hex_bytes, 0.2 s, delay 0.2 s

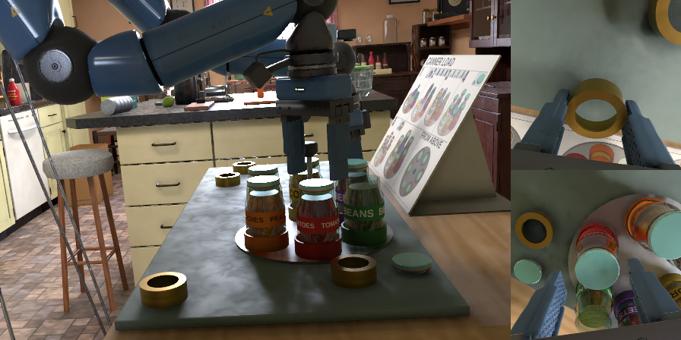R 73 153 721, 0 100 0, -69 0 72, 65. L 188 240 1104, 12 99 1, -5 0 100, 54. Base. Camera 290, -1 20 98, 100 7 0

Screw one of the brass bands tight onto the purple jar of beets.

7726158DF81C7A79D65058DD5A96A07B77F757E86A800800800
